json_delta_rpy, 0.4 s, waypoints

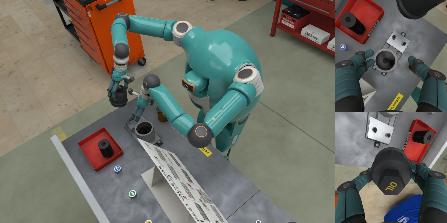R 458 -203 211, 33 3 -94, 86 40 32, 71, tips 0 -45 145, 12 43 146, -12 43 146. L 428 -56 185, 25 -33 -91, -83 -56 -2, 75, tips 0 47 145, 12 -46 147, -12 -46 146. Base. Camera 716 828 1202, -29 -59 -75, -83 55 -11

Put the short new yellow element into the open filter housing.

{"right": {"position": {"x": 0.0, "y": 0.1, "z": 0.3}, "grip": 0.45, "thumb": {"thumb_x": 0.0, "thumb_y": 33.1, "thumb_z": -7.8}, "index": {"index_x": 0.0, "index_y": -26.1, "index_z": -4.7}, "middle": {"middle_x": 0.0, "middle_y": -26.1, "middle_z": -4.6}}, "left": {"position": {"x": -143.7, "y": 3.3, "z": -24.6}, "rotation": {"roll": 0.9, "pitch": 2.0, "yaw": -9.2}, "thumb": {"thumb_x": 0.0, "thumb_y": 0.9, "thumb_z": 0.0}, "index": {"index_x": 0.0, "index_y": -0.4, "index_z": 0.0}, "middle": {"middle_x": 0.0, "middle_y": -0.4, "middle_z": 0.0}}, "base": {"forward": -0.1, "left": 0.1, "turn_left": 0.0}}
